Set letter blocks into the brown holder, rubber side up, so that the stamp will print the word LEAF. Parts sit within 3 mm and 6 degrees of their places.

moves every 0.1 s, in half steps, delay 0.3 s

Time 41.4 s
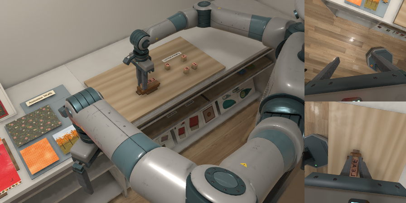C546 R485736497500600500440500580025e558665541 L462679351500600500544500590128e520599290

R504486501
R504468501
R507440505
R515412510
R526396518
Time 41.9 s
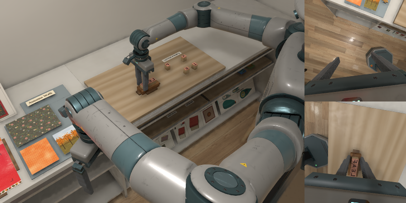C546 R485736497500600500440500580040e558665541 L462679351500600500544500590128e520599290

R535394523
R537406526
R533426523
R524450516
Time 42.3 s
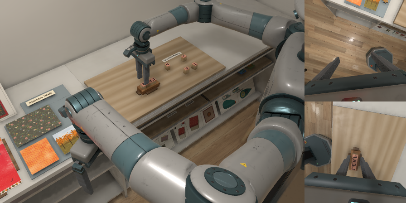C546 R486727498500600500440500580040e560659543 L461679351500600500544500590128e520599290

R515472508
hold
hold
hold
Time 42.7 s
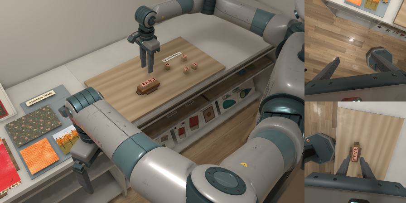C546 R491712501499600500440500580040e564652547 L462679351500600500544500590128e520599290

hold
hold
hold
hold
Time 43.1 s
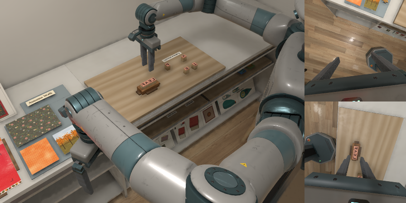C546 R492710502500600500440500580040e564651548 L462679351500600500544500590128e520599290

hold
hold
hold
hold
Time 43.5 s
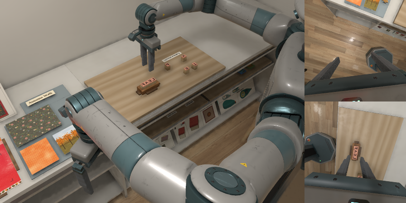C546 R492710502500600500440500580040e564651548 L462679351500600500544500590128e520599290

hold
hold
hold
hold
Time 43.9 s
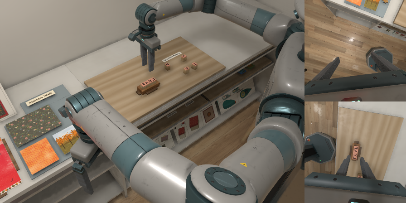C546 R492710502500600500440500580040e564651548 L462679351500600500544500590128e520599290

done
